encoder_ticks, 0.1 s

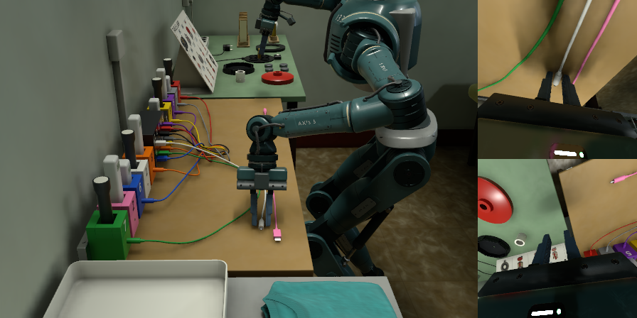R joints 86 74 -75 116 87 -90 33, 432 -330 180, 22 3 -98, -15 99 0, 26. L joints 105 112 -123 114 57 -81 110, 233 583 15, -6 34 -94, -98 -18 -1, 20. Torso joints 313. Base. Camera 24 1534 638, 24 -87 -43, -97 -25 -2
3030,2884,1192,3365,3036,1023,2426,26,3242,3321,647,3348,2699,1126,3305,20,313,0,0,2048

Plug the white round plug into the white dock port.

3031,2883,1193,3364,3036,1022,2427,26,3242,3319,643,3346,2698,1130,3307,0,313,0,0,2048
